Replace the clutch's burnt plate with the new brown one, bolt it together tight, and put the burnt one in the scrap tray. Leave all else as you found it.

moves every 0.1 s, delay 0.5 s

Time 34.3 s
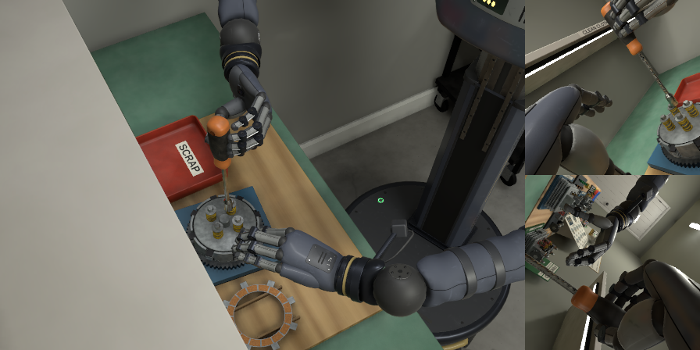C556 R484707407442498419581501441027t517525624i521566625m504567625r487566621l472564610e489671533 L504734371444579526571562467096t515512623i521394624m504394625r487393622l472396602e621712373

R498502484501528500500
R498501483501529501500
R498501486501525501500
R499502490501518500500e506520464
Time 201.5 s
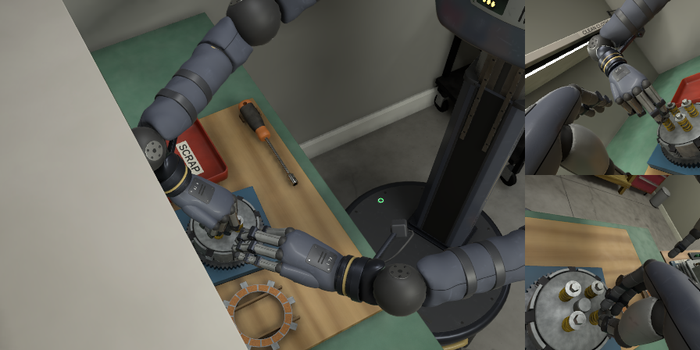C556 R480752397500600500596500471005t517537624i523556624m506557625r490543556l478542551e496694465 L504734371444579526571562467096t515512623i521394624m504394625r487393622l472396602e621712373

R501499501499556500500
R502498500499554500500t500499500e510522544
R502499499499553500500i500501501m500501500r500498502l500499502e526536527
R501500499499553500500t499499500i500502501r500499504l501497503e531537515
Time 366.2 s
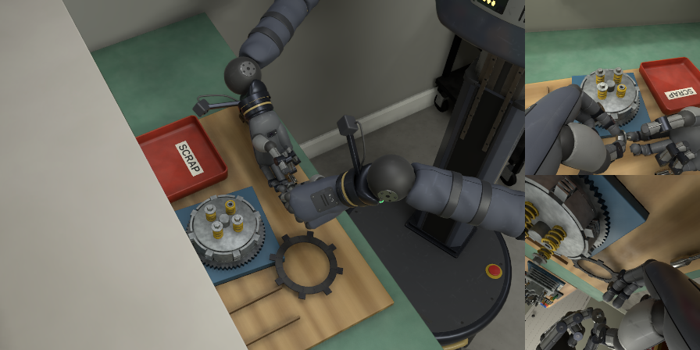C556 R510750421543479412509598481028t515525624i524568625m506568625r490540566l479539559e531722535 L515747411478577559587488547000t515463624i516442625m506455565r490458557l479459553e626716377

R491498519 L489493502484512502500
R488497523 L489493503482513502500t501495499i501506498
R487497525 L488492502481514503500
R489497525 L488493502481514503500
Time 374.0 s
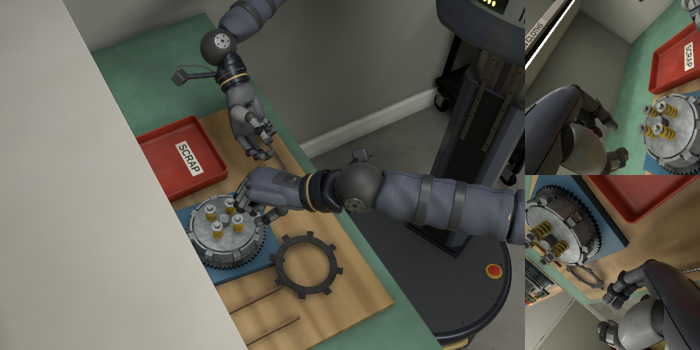C556 R501747436557487419494598480020t515530624i523565625m506565625r490540566l479539559e527715543 L496735390455589492578535449013t515473624i515434625m507457574r490460566l479461560e611690363

R494490487497477531500 L505501488507501503500
R494490488496477531500l501500501 L501500497
R494491488497477530500
R495492488497477530500
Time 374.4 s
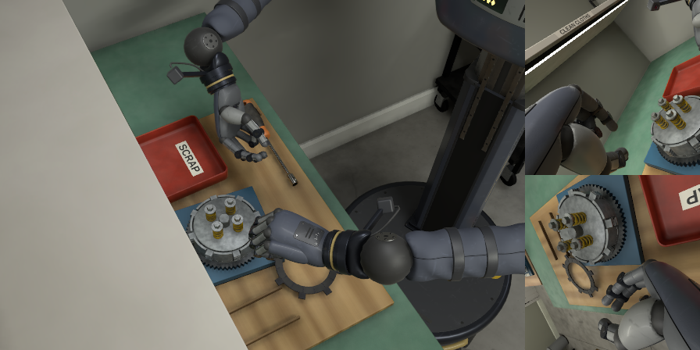C556 R499745433578508439467590470017t515532623i523563625m506564625r490540565l478539558e518713537 L502735375447583518574556462013t515473624i515434625m507457574r490460566l479461560e621701364

R496494487494474527500
R496495487490471521500
R496496487488469516500
R496498488488467514500
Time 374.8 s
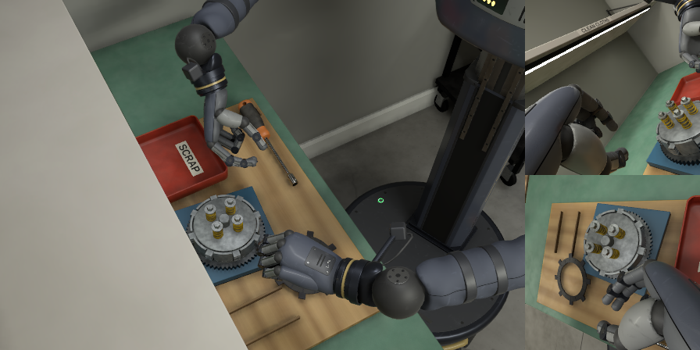C556 R496742429583544466445567451019t515530624i523564625m506564625r490540566l479539560e508709530 L504735371444579526571562467013t515473624i515434625m507457574r490460566l479461560e622706367

R495498488487466514500
R496498488487466513500
R496499488487466513500
R496500488487466514500
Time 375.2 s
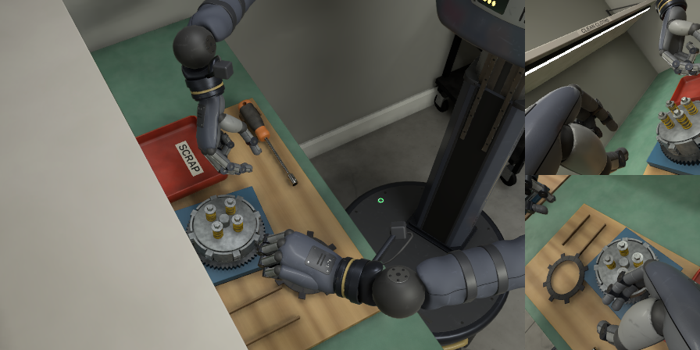C556 R494741424571570490450540423019t515530624i523564625m506564625r490540566l479539560e503707523 L504735371444579526571562467013t515473624i515434625m507457574r490460566l479461560e622706367

R496500489487466514500
R496501490487466513500
R497501490487466513500
R497501489487466514500 L501500500
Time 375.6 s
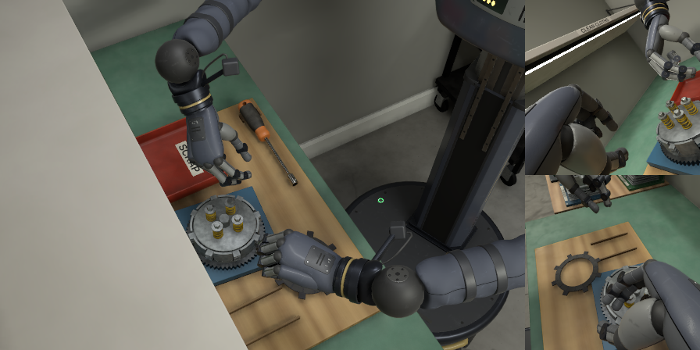C556 R491740420556582508489517402019t515530624i523564625m506564625r490540566l479539560e500707512 L503735371444579526572561467013t515473624i515434625m507457574r490460566l479461560e622706367

R496501490487466514500
R497502491488465513500
R497505493489465512500
R497508494490466510500
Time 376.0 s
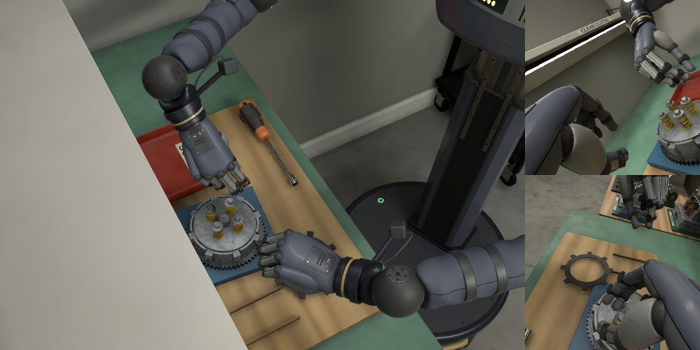C556 R489741415533593514536501407020t515530624i523564625m506564625r490540566l479539560e497706501 L504735371444579526572561467013t515473624i515434625m507457574r490460566l479461560e622706367

R497511496493471506500
R499512498497478502500
R500509499500488500500
R500503500500495500500
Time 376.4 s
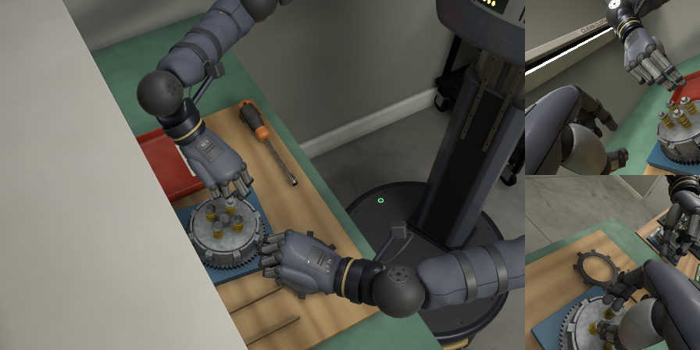C556 R486742411508599507577498437020t515530624i523564625m506564625r490540566l479539560e496704491 L504735371444579526572561467013t515473624i515434625m507457574r490460566l479461560e622706367

R500500500
hold
R501500500500501500500
R500501500500510500500
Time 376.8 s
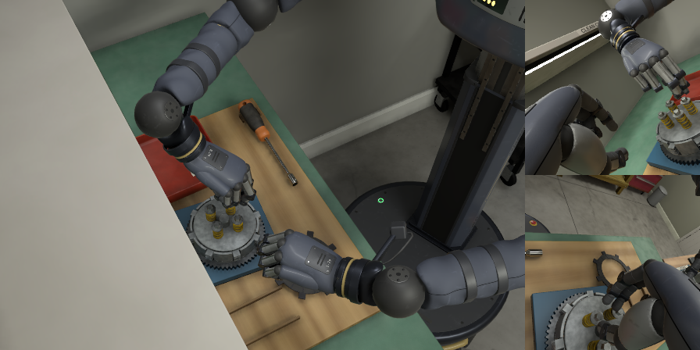C556 R485747409500600500595500470020t515530624i523564625m506564625r490540566l479539560e496702483 L504735371444579526572561467013t515473624i515434625m507457574r490460566l479461560e622706367

R500504501500519500500
R500509502500517500500
R500513501500509500500t500502500i500499500m500498500
R500510500t500504500i500497500m500496500
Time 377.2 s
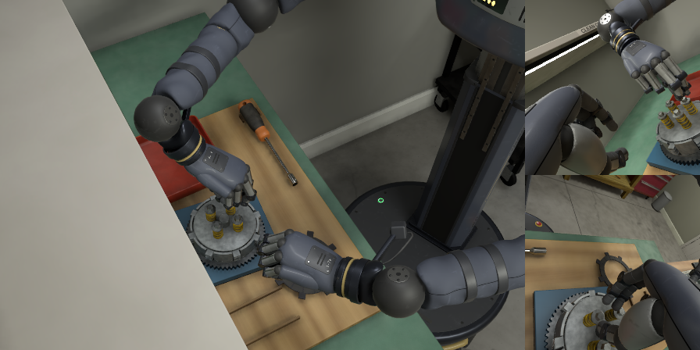C556 R485747409500600500596500472020t515530624i523564625m506564625r490540566l479539560e496702481 L504735371444579526572561467013t515473624i515434625m507457574r490460566l479461560e622706367

Rt500504500m500496500
Rt500504500i500496500m500496500
R500500500t500499500i500496500m500496500
Ri500496500m500496500
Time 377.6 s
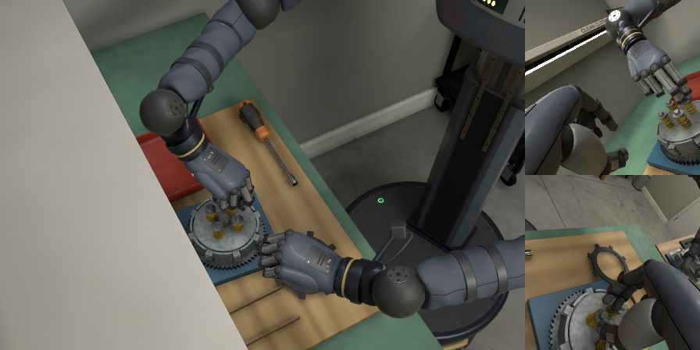C556 R485750410500600500589500453019t515530624i523564625m506564625r490540566l479539560e497704487 L504735371444579526572561467013t515473624i515434625m507457574r490460566l479461560e622706367

Rt500501500i500499500m500499500
Rt500507498i500499499m500498498r500500499l500500499
R500501501500502500500t500508498i500499499m500498498r500500497l500500497
R500501501500520500500t500508498i500497499m500497499
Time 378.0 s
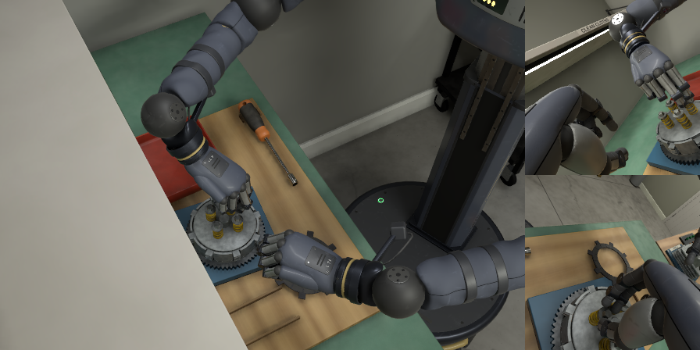C556 R485752409500600500588500452012t515533624i523560625m506559625r490540566l479539560e497705487 L504735371444579526572561467013t515473624i515434625m507457574r490460566l479461560e622706367

R500500500501543500500i500498499r500500497l500500497
R500500501500556500500r500501498
R501501501499559500500i499499500r500501498l500501498e519520542
R501501501500558500500t501506498i499499500e527525530
R501501500500557500500t502507498i499498500m499496498r500501498l500501498
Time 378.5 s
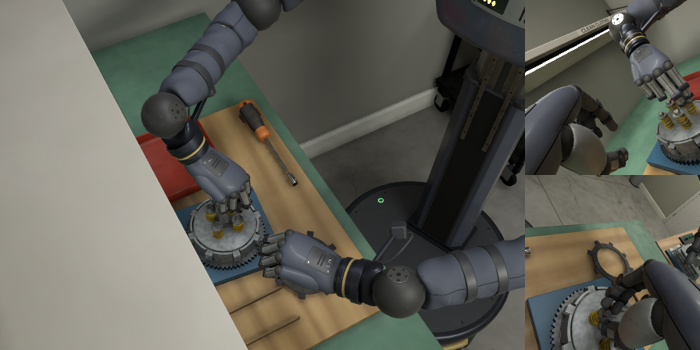C556 R485752409500600500587500452009t515534624i524559625m506558625r490540565l479539559e497706487 L504735371444579526572561467013t515473624i515434625m507457574r490460566l479461560e622706367

R501502499500557500500t502508498m499495498e532527504
R501501499500559500500t502509497i500497499m499494497r500501498l500500498
R501501500500561500500t503511497i500497499r500501498l500501498
R500501499500562501500t503511496i500496499m500493497r500501498
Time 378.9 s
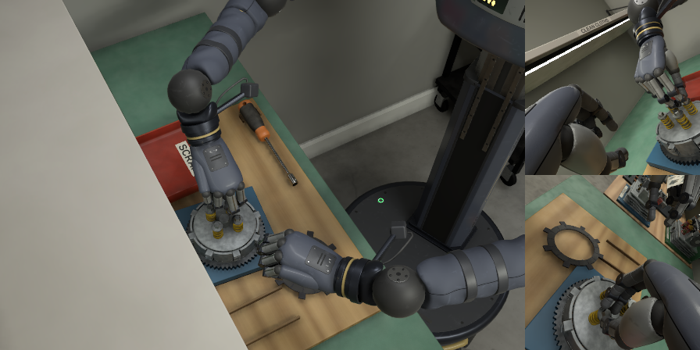C556 R485752409500600500534500406006t514536623i524557624m507558625r490540562l479540556e502712504 L504735371444579526572561467013t515473624i515434625m507457574r490460566l479461560e622706367

R500501499501562501500t503511496i499496499r499501498
R500501499501562500500e531510446
R500501499500555500500t502506498i499498499m500497498r500500499
R500501499501542501500t500500501i500501500m500500499r501500501
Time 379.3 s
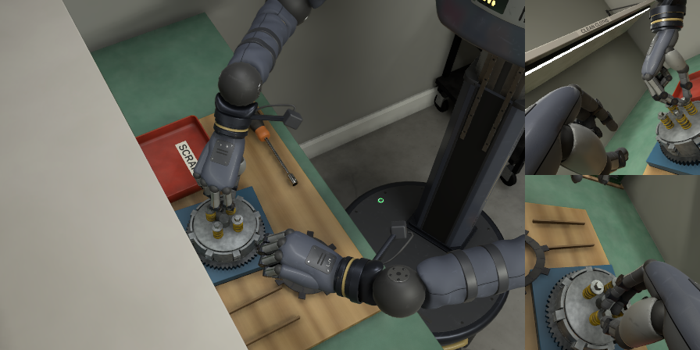C556 R485752410501600500454501411006t513537623i523557624m506558625r490541560l478541554e515723506 L504735371444579526571561467013t515473624i515434625m507457574r490460566l479461560e622706367

R500500499t500499500i500502500m500502500
R500498499501495500500t501497500i500504500m500503500r500500501e494500505
R499498500500470500500m500503500
R499499501500452500500t501498500
